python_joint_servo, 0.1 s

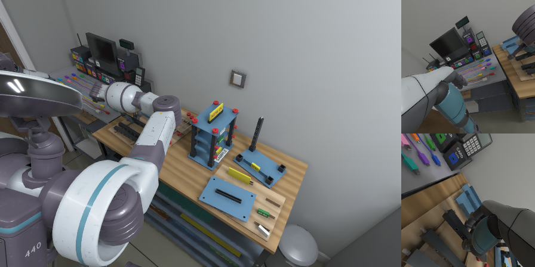R joints 113 -3 -97 76 52 -110 82, 747 156 76, -16 -44 -88, 95 -30 -2, 14, tips 21 38 153, 34 72 154, 9 73 154. L joints 57 103 -27 115 87 -54 24, 600 550 242, -1 0 -100, -100 0 1, 119, tips 21 14 152, 30 -130 154, 6 -130 154. Torso joints 434. Base. Camera -126 -452 890, 72 16 -67, 26 -96 5
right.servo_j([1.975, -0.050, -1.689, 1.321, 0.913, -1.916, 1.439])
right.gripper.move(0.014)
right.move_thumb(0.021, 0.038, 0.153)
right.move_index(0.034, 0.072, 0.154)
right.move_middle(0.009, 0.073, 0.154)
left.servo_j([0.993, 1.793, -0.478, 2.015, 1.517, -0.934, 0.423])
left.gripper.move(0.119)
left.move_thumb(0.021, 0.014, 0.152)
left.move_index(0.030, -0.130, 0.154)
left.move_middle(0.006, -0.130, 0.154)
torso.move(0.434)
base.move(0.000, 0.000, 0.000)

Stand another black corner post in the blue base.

right.servo_j([2.022, -0.003, -1.714, 1.413, 0.973, -1.925, 1.485])
right.gripper.move(0.000)
right.move_thumb(0.022, 0.050, 0.149)
right.move_index(0.033, 0.065, 0.152)
right.move_middle(0.008, 0.068, 0.151)
left.servo_j([0.994, 1.795, -0.478, 2.019, 1.515, -0.934, 0.427])
